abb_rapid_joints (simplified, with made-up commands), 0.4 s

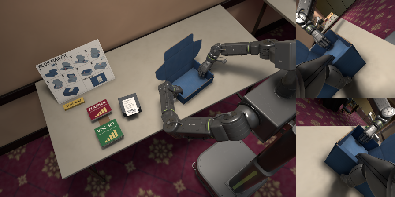R joints 57 28 -83 61 -79 56 105, 532 -122 780, 1 -9 -100, -6 99 -10, 7, tips 13 35 102, 18 54 104, 4 56 104, -10 57 102, -23 58 92. L joints 43 31 -60 70 84 -62 -69, 511 136 776, 1 6 -100, -1 100 6, 3, tips 13 -32 103, 16 -48 104, 4 -48 104, -10 -47 102, -23 -46 91. Torso joints 771. Base. Camera -73 635 2112, 45 -22 -87, -57 -82 -9
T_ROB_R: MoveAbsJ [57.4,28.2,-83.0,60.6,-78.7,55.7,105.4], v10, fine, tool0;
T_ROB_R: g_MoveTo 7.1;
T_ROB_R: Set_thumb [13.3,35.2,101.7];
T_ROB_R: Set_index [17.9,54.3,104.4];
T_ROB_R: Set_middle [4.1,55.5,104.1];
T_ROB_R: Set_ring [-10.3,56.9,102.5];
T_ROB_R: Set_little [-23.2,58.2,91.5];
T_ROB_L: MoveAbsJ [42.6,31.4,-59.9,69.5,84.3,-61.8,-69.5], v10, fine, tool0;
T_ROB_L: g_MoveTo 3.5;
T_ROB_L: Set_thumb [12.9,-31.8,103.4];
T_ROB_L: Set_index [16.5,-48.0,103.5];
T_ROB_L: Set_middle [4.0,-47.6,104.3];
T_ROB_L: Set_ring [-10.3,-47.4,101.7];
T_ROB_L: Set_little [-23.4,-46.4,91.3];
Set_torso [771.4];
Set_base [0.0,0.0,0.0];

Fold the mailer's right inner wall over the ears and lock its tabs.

T_ROB_R: MoveAbsJ [57.1,27.5,-81.8,58.2,-76.4,57.4,103.1], v30, fine, tool0;
T_ROB_R: g_MoveTo 8.4;
T_ROB_R: Set_thumb [13.3,35.1,101.7];
T_ROB_R: Set_index [18.3,53.8,104.4];
T_ROB_R: Set_middle [4.1,56.6,104.0];
T_ROB_R: Set_ring [-10.4,57.4,102.5];
T_ROB_R: Set_little [-23.2,57.6,91.5];
T_ROB_L: MoveAbsJ [42.4,31.1,-59.8,69.1,84.6,-61.6,-69.8], v10, fine, tool0;
T_ROB_L: g_MoveTo 0.0;
T_ROB_L: Set_thumb [15.2,-61.3,87.3];
T_ROB_L: Set_index [16.6,-34.7,97.6];
T_ROB_L: Set_middle [3.8,-38.8,99.7];
T_ROB_L: Set_ring [-10.2,-45.1,101.2];
T_ROB_L: Set_little [-22.9,-47.0,91.4];
Set_base [0.1,-0.3,0.0];
